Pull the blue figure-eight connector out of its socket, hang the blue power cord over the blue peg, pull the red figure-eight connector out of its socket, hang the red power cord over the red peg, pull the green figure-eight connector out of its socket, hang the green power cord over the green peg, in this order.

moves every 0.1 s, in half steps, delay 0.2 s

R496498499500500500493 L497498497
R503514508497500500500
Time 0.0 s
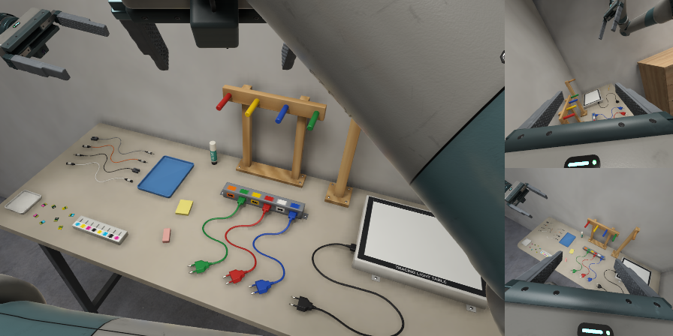C542 R498546346498573569600500503128e548546251 L423579422593507465464526410128e320626391

R511540523495502503491
R522570541490502505500
R530594554486504506489
R534608560485506505500
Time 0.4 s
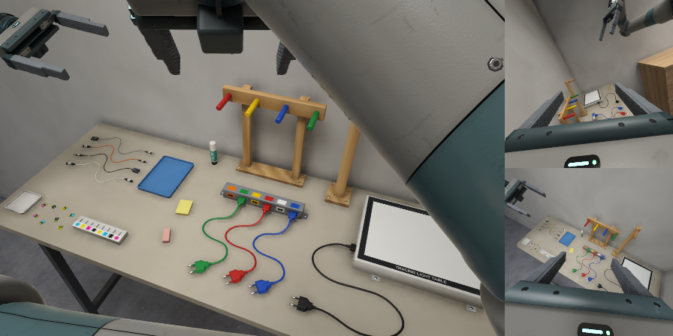C542 R500550348498574567600501502112e548547251 L422578422593507465464526410128e320626391

R535616563485506505490 L497498500
R532618563485506505500
R530620562486508506490
R530620559486508504500
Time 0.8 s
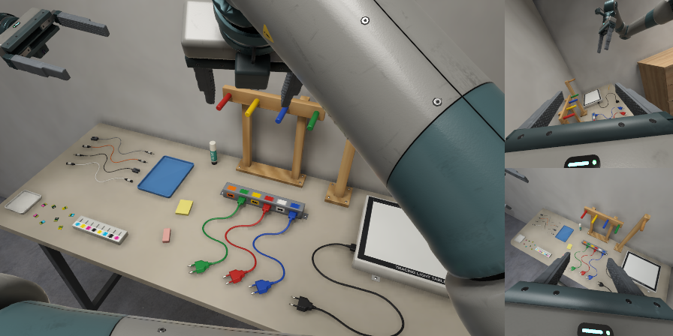C542 R505568358496580560600505500091e549554255 L423579422593507465464526410128e320626391

R530620559487510502489
R527622559487510502500e497552548
R526622558489510503489
R523624558490510502500
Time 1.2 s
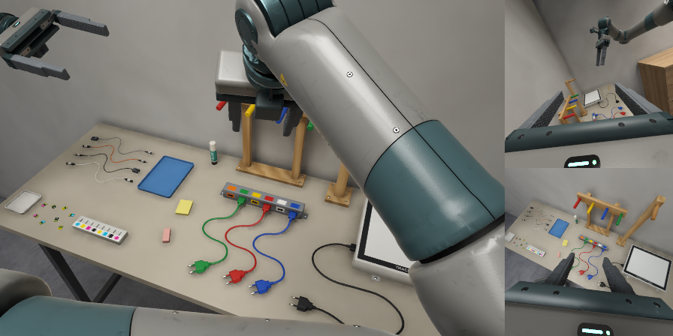C542 R511591370497585553600508494070e548564264 L423579422593507465464526410128e320626392

R524624557489510501490
R524624557490512499500
R524624557491512498490
R523624558493512499500
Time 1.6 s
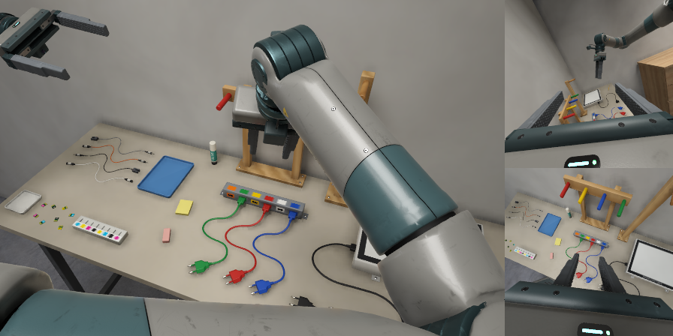C542 R515609379498588548599509489049e547571270 L422579422593507465464526410128e320626391

R523622558494514497500
R524622557493514496500
R524622557494514495500
R526622558494514495500
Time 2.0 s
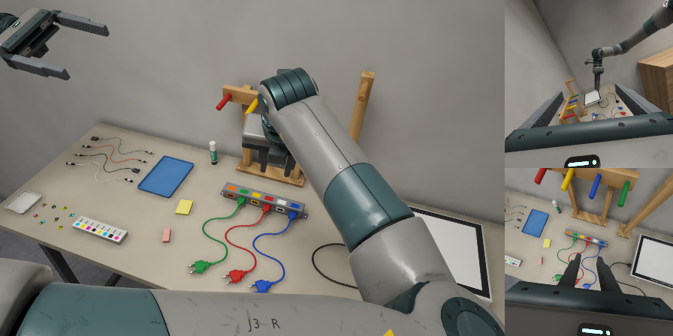C542 R520633390502590543598507480039e543584281 L422579422593507465464526410128e320626391

R527622559497516495500e465556563
R529620561498516493500e462554566
R529620561498516493500
R524604554498514493500
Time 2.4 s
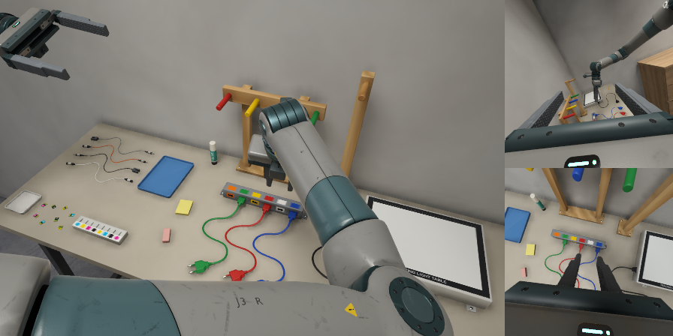C542 R524653400507592539596504472039e537593290 L422579422593507465464526410128e320626391

R521580543498512493500
R513550528
hold
hold
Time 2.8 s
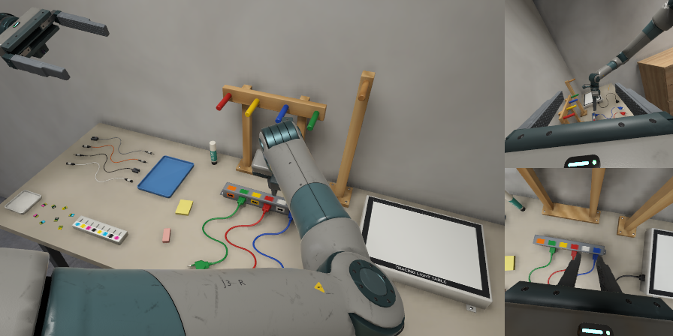C542 R528669408513592537594501466039e531600299 L422579422593507465464526410128e320626391

hold
hold
hold
hold
hold
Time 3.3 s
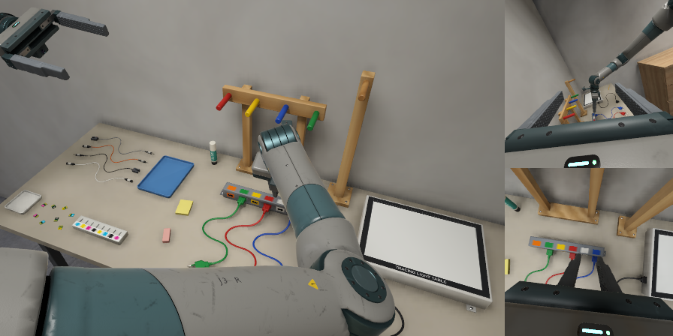C542 R528670409514592537594500465039e531601299 L422579422593507465464526410128e320626391

R499496499
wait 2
R505516494
R514540491
R522566485500502500500
R525580485
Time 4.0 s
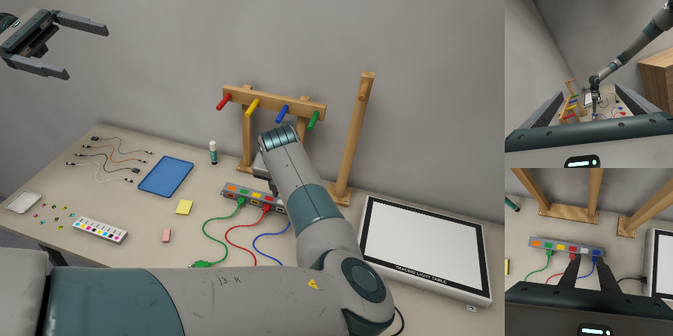C542 R529671409514592537594500465039e531601299 L422579422593507465464526410128e320626391

R523580489500502500500
R518572495
R511554499
R504536501
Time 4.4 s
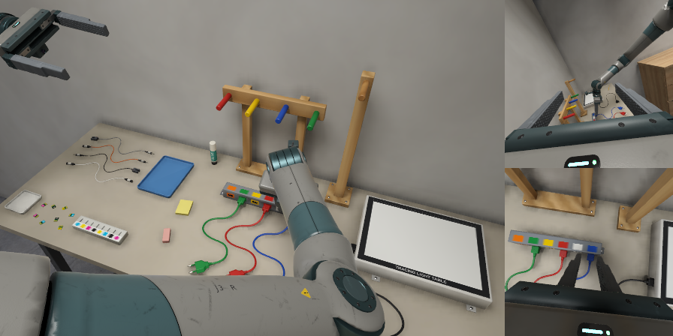C542 R533685407514592537594500465039e528606298 L422579422593507465464526410128e320626391

R501518501
hold
R499500499
hold
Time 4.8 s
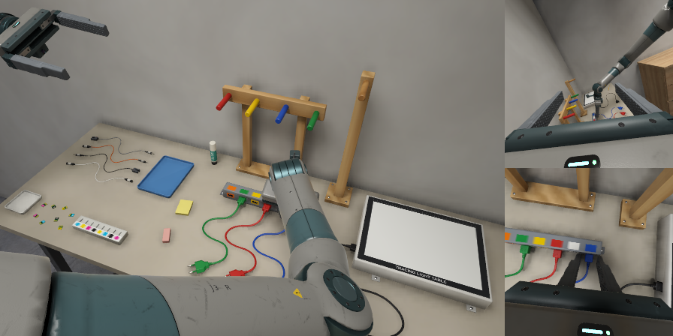C542 R534690408514592537594500465039e526608299 L422579422593507465464526410128e320626391

R499498499500500500461
hold
hold
R499496499
hold
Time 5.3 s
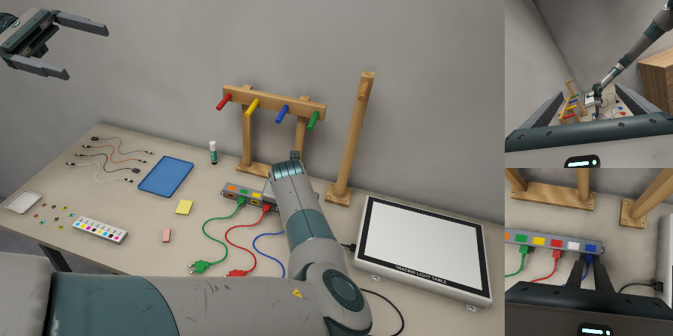C542 R534690408514592537594500465018e526608299 L422579422593507465464526410128e320626391

hold
R495496490
R492496482
R489496471
R485496460
R492498452
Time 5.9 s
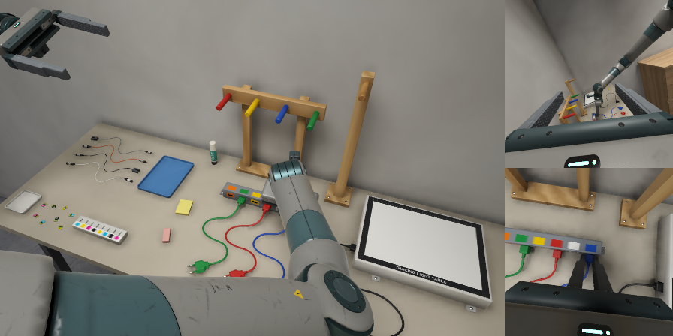C542 R534690408514592538593500464018e526608299 L423579423593507465464526410128e320626391

R504500447
R529502456
R544506469
R544508481 L502502504
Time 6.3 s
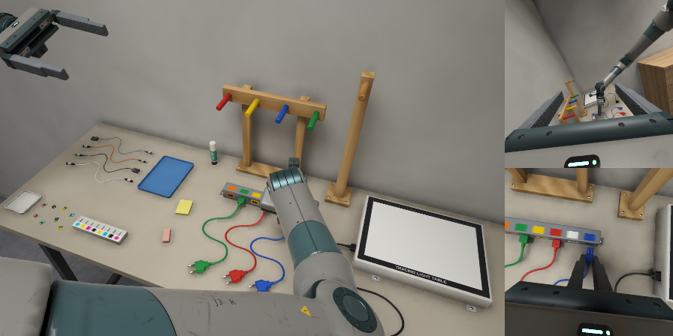C542 R534690400514592537593500464018e528608293 L422578422593507465464526410128e320626391

R535506485
hold
R507498493500500500514
hold
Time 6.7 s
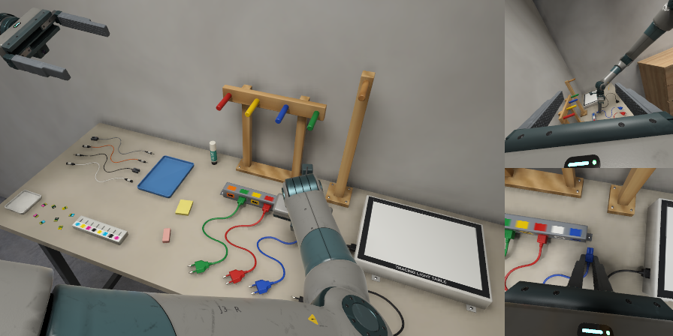C542 R541692397514592537594500465018e530607290 L423579423593507465464526410128e320626391

L497498497
hold
hold
hold
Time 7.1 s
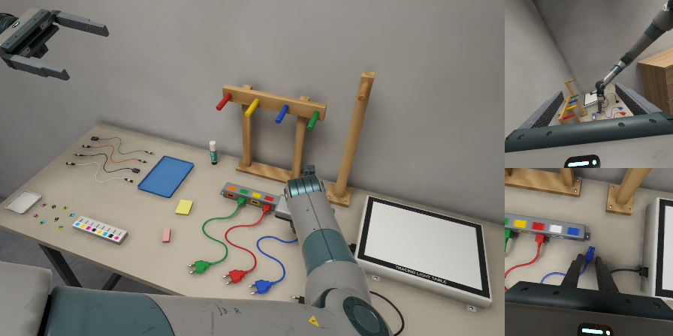C542 R541692397513592537594500465032e530607289 L422579422593507465464526410128e320626391

R497496500
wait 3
R493470493
R484448485500496500496
R456444477499484499500
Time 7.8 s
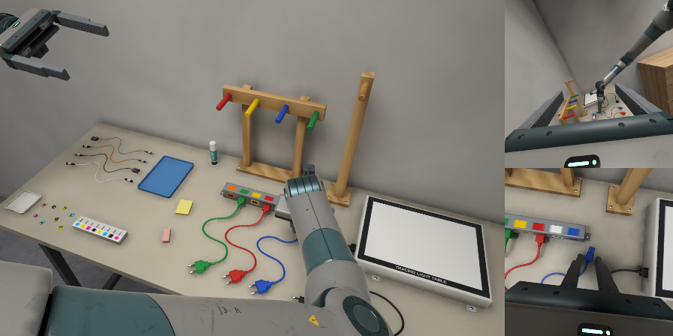C542 R541692397513592537594500465032e530606289 L423579422593507465464526410128e320626391

R428460470497472500493
R402480468494462500500
R395490467494458500496e508490485
R391496466495456503500e507492490
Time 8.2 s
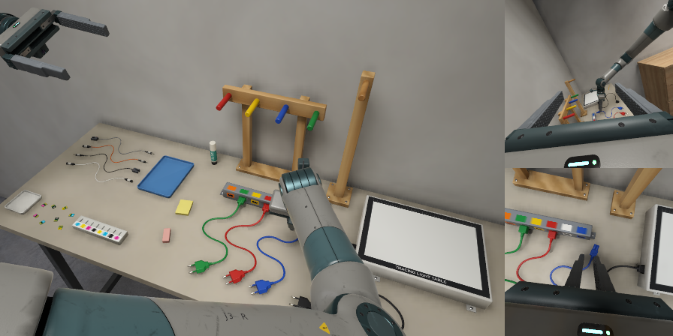C542 R534684393510592537597500474023e533603284 L423579422593507465464526410128e320626391

R395498467495458503500
R412498472496464502500
R434498478496474502500
R460498485497484500500
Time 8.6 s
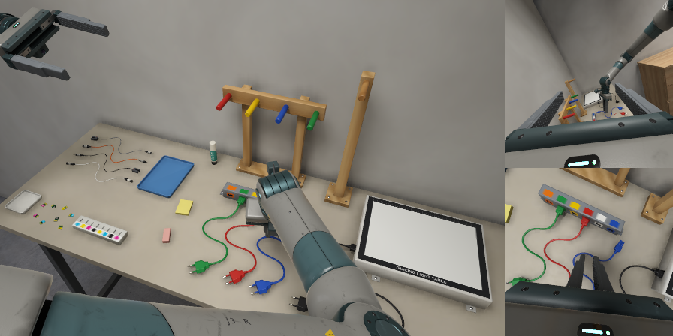C542 R516684388501593536600500498019e534602282 L422579422593507465464526410128e320626391

R480498493499492501500
hold
hold
hold
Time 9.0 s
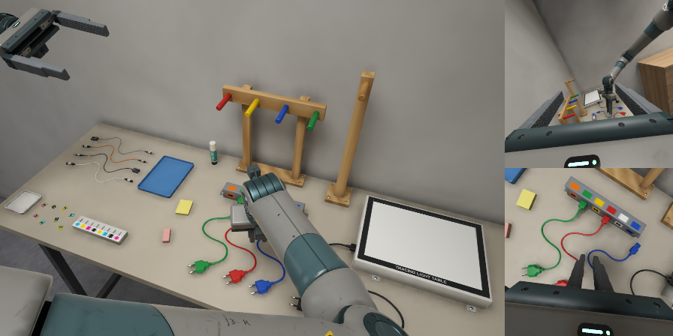C542 R510684385498594534600499507019e534602282 L422579422593507465464526410128e320626391

R499512507
R498528514
R497542516
R496542513
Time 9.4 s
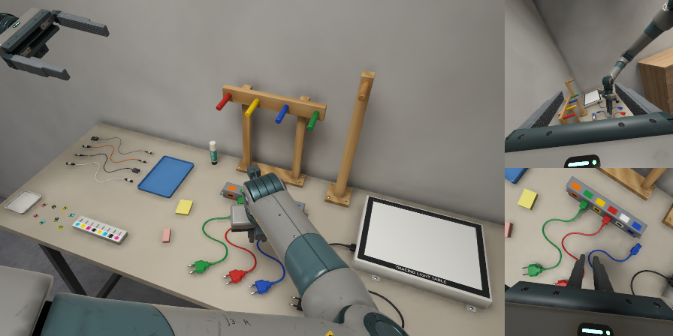C542 R510684386497594534600500508019e534602282 L423579422593507465464526410128e320626391

R496534507
R497522503
hold
hold
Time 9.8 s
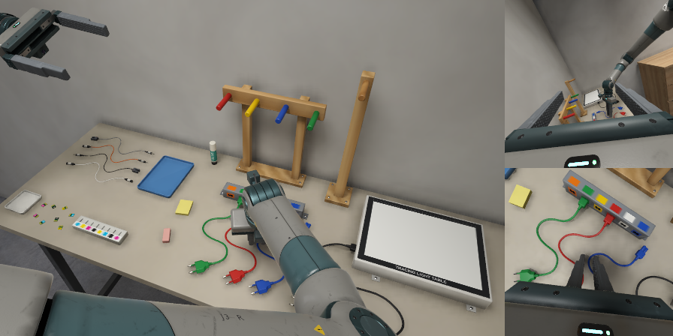C542 R509691388497594534600500508019e531606285 L423579422593507465464526410128e320626391

R499500499
R499498499500500500480
R499498499
hold
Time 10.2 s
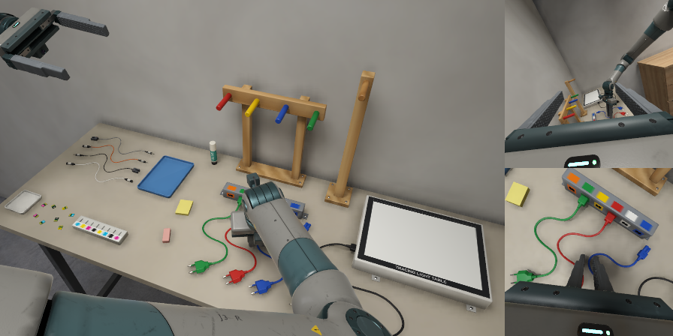C542 R510693388497594534600500508017e531607285 L422579422593507465464526410128e320626391

hold
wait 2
R499466499
R500434500500496497500
R500396503501488493500
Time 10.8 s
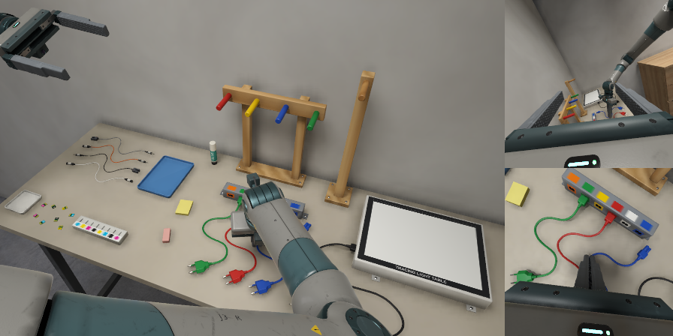C542 R510692388497594534600500508003e531606285 L422579422593507465464526410128e320626391

R500378506499478489500
R499364507499472483500
R500362508499470480500e529434521
R500360508499468480500
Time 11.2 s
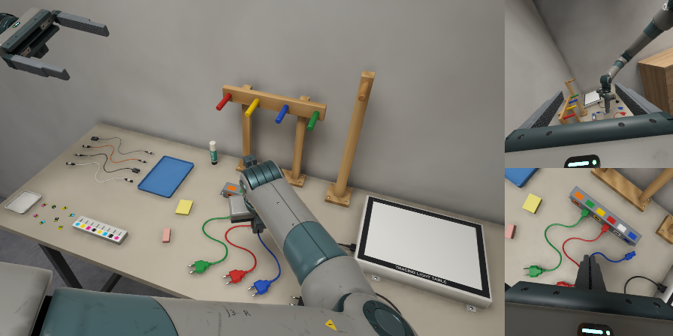C542 R510676389499594534599496515002e535601285 L423579422593507465464526410128e320626391

R502360510499468480500
R502360513499466480500
R502362518499464480500
R506366532499464477500
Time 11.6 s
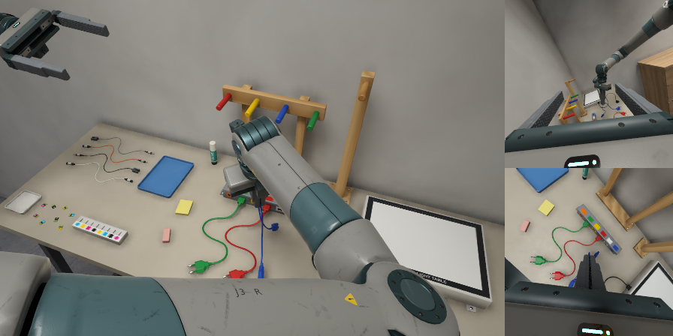C542 R510650391505594535592483534002e540587289 L423579422593507465464526410128e320626391

R510374546499462477500
R513392566500460476500
R519410584500460476500
R522428601500460476500
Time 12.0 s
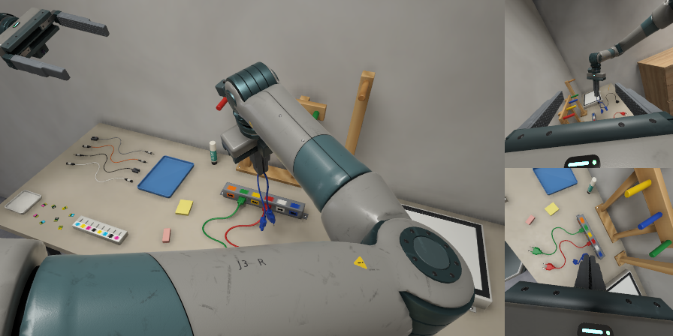C542 R512630398509593536580472553002e541578297 L423579422593507465464526410128e320626391

R526442609500462476500
R521458597500468479500
R515470573502476483500
R509482541502486489500
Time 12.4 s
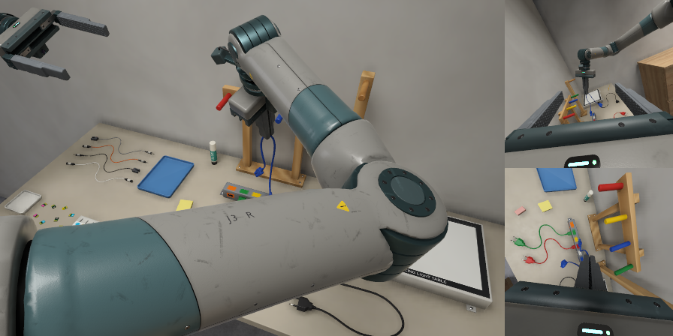C542 R515620413512592537564464568002e539573308 L423579422593507465464526410128e320626391

R504490517
hold
hold
hold
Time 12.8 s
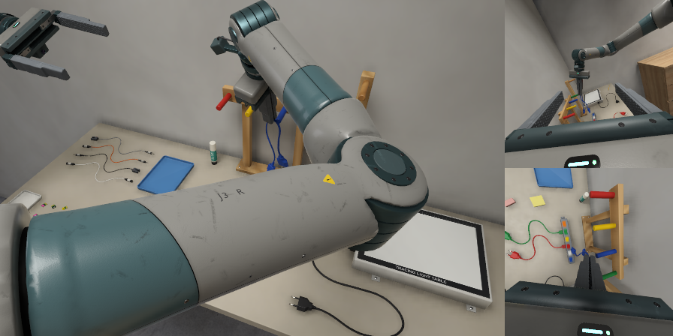C542 R517617421515591539555459573002e536570315 L422579422593507465464526410128e320626391

hold
hold
hold
hold
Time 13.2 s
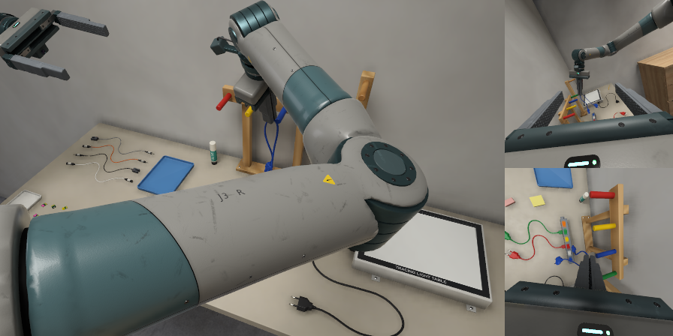C542 R517617421515591539555459573002e536571315 L422579422593507465464526410128e320626391

hold
hold
hold
hold
